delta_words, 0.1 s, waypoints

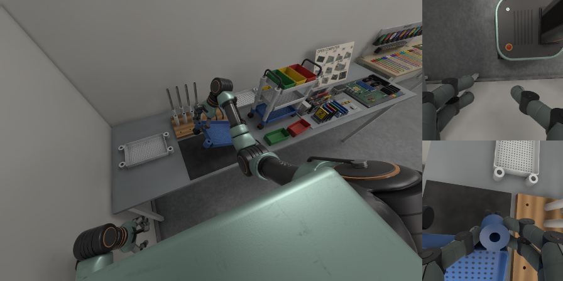R -61 555 489, -45 89 -8, -51 -18 84, 22, tips 0 -20 144, 12 20 146, -12 19 146. L -271 692 16, 13 99 9, 28 5 -96, 46, tips 0 32 146, 12 -31 147, -12 -31 147. Base. Head -22 55. Camera 755, 0 82 57, 100 0 0

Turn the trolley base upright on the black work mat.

R left 41 down 77 away 1 tipright 16 close 15t500533482i500472487m500475489 L right 0 tipaway 0 open 1t500500500i500499500m500500500 B501500501 E504500
